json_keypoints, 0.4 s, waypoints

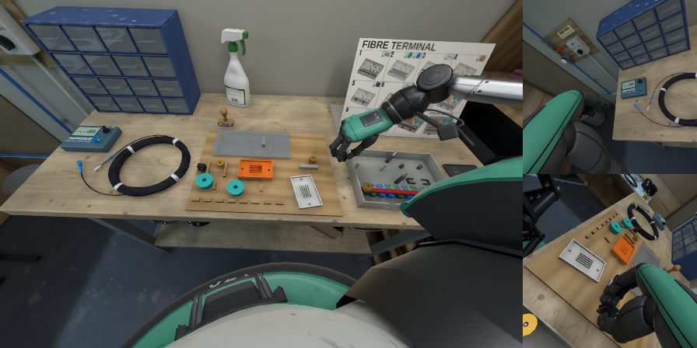R 331 -352 994, 5 0 -100, 20 98 1, 15, tips 15 31 124, 24 60 125, 6 63 125, -10 43 56, -22 42 51. L 360 378 1301, 0 -1 -100, -99 -16 0, 96, tips 15 12 123, 21 -106 124, 4 -106 125, -13 -107 122, -28 -104 102. Base. Head -18 52. Camera 94 -23 1364, 54 -19 -82, -30 -95 2
{"right": {"points": [325.1, -351.7, 1114.1, 327.4, -369.5, 994.1, 334.6, -334.9, 994.3], "thumb": [15.2, 31.1, 124.2], "index": [23.7, 59.8, 125.0], "middle": [6.5, 63.0, 125.3], "ring": [-9.7, 42.9, 56.1], "little": [-21.9, 41.5, 51.3]}, "left": {"points": [359.9, 378.7, 1421.4, 302.9, 368.4, 1301.4, 417.3, 387.4, 1301.4], "thumb": [15.1, 12.0, 123.1], "index": [21.1, -105.7, 124.2], "middle": [4.0, -106.2, 125.3], "ring": [-12.5, -106.9, 121.5], "little": [-28.1, -104.4, 102.2]}, "base": [0.0, 0.0, 0.000], "head": [-0.307, 0.906]}

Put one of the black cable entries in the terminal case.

{"right": {"points": [272.2, -378.7, 1112.3, 283.8, -387.3, 992.7, 281.4, -366.7, 992.8], "thumb": [15.2, 36.1, 123.2], "index": [23.7, 58.8, 125.0], "middle": [6.5, 58.9, 124.3], "ring": [-9.7, 41.9, 58.1], "little": [-20.9, 40.5, 53.3]}, "left": {"points": [360.8, 378.7, 1421.5, 303.8, 368.4, 1301.5, 418.2, 387.4, 1301.5]}, "base": [0.2, -0.1, 0.000]}
